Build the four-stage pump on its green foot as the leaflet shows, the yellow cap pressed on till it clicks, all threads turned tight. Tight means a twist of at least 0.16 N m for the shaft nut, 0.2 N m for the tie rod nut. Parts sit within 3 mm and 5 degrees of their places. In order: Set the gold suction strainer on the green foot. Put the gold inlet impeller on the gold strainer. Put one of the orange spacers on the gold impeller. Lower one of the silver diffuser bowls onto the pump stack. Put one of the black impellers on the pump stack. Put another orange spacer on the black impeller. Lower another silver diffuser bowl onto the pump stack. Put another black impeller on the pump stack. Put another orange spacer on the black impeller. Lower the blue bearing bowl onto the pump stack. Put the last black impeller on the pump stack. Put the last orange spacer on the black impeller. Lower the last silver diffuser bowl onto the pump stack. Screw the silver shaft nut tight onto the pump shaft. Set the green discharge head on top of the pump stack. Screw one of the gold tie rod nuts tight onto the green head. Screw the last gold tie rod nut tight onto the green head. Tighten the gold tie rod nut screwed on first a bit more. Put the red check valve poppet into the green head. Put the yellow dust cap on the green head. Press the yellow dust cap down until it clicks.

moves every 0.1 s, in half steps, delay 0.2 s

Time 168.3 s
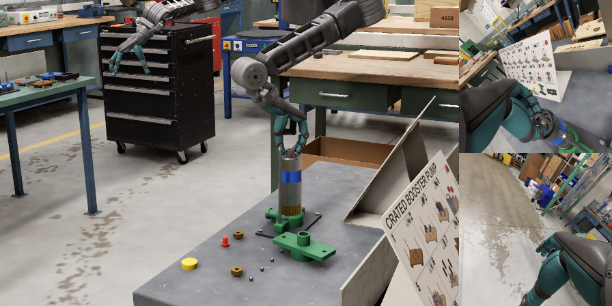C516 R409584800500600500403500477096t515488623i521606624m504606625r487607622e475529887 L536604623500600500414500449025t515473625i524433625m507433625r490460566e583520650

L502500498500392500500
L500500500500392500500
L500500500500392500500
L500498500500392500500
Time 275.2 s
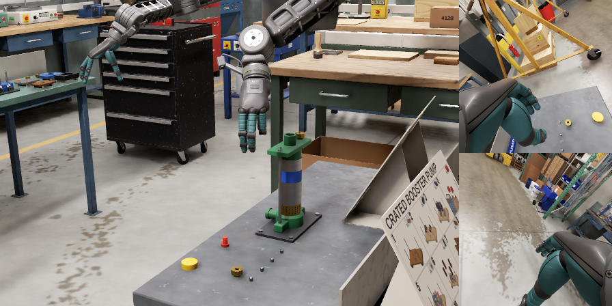C516 R391584768500600500403500477096t515488623i521606624m504606625r487607622e457528855 L509586575500600500508500600037t515479624i524427625m507427625r490460566e585489624

R500530500e500530500 L500530500e500530500
R500546500e500544500 L500546500e500544500
R500554500e500550500 L500554500e498548500
R500554500e500550500 L500554500e498550498
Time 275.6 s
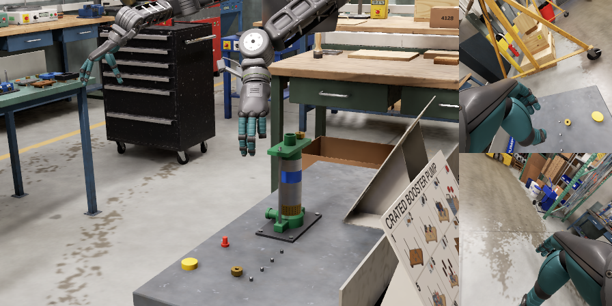C516 R391587768500600500403500477096t515488623i521606624m504606625r487607622e456531855 L509589575500600500508500600037t515479624i524427625m507427625r490460566e585492624

R500550500e502548500 L500550500e498548500
R500542500e500544500 L500542500e500544500
R500542500e500544500 L500542500e500542500
R500534500e500540502 L500534500e503540503
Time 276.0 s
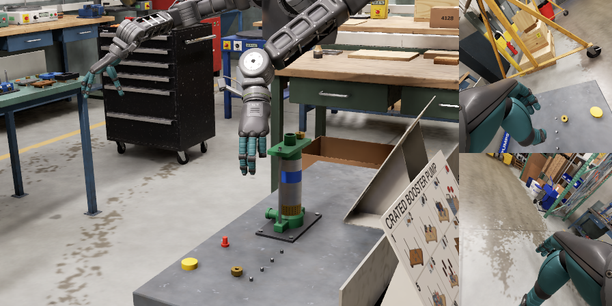C516 R391598768500600500403500477096t515488623i521606624m504606625r487607622e457541855 L509600575500600500508500600037t515479624i524427625m507427625r490460566e584502624

R500522500e500530502 L500522500e505530503
L500506500
hold
hold
